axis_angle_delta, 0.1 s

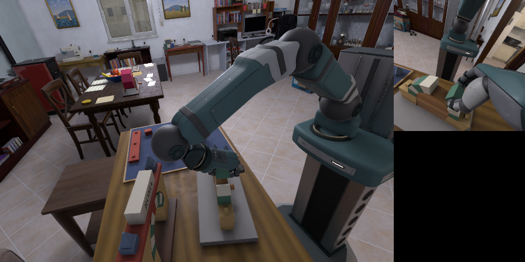R 519 5 185, -15 -34 -93, -93 37 2, 35, tips 17 21 124, 21 71 125, 5 71 125. Base. Camera 717 364 589, -29 -80 -53, -91 40 -9

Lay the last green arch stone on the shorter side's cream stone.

position: -0.1 0.1 -1.7; rotation: -0.11 -0.92 0.36 0.2; gripper: 2.1; thumb: 0.1 1.4 -0.3; index: 0.0 -0.9 -0.2; middle: -0.1 -0.5 -0.1
base: 0.0 0.0 0.0
